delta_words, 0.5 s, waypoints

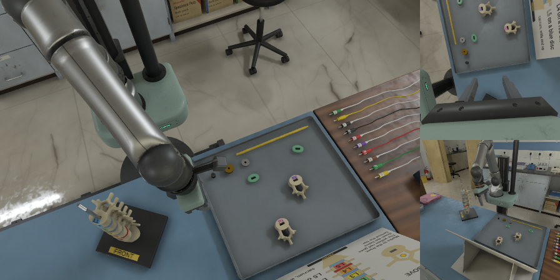R -69 689 234, 22 97 8, 30 1 -95, 56. Base. Camera 904, -6 87 48, 100 7 0

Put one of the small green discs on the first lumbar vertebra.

R right 60 down 60 away 40 tipnear 1 cw 35 tipleft 6 B500500500
